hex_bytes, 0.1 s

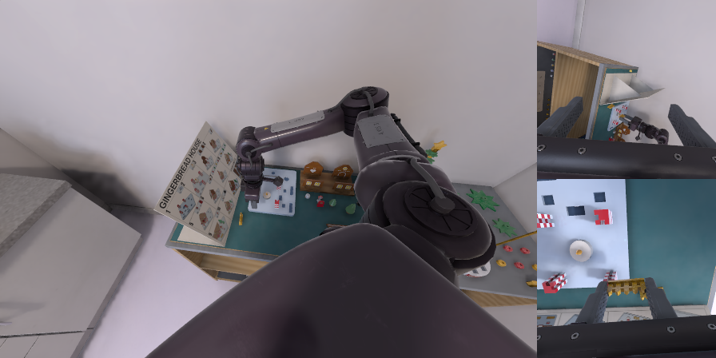R -51 610 371, 0 100 1, -9 1 -100, 47. L -474 352 -180, 4 50 87, -10 -86 50, 110. Base. Head -38 52. Camera 717, 0 79 61, 100 0 0

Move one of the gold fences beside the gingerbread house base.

8728C7890800800800AA4800800800800800800000800800800800800
